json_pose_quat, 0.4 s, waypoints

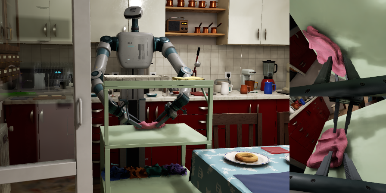R 605 -63 840, -31 78 -54, 87 0 -50, 36. L 604 64 842, -40 -59 -70, 87 0 -49, 36. Base. Camera 2793 -467 1301, -97 20 -12, 20 98 1
{"right": {"position": [0.605, -0.063, 0.840], "rotation": [0.461, -0.694, -0.536, -0.133], "gripper": 0.036}, "left": {"position": [0.604, 0.064, 0.842], "rotation": [0.042, 0.595, 0.704, -0.385], "gripper": 0.036}, "base": [0.000, 0.000, 0.000]}

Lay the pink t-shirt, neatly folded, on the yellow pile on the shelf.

{"right": {"position": [0.606, -0.104, 0.867], "rotation": [0.367, -0.676, -0.606, -0.205]}, "left": {"position": [0.606, 0.101, 0.869], "rotation": [0.134, 0.638, 0.696, -0.301]}}
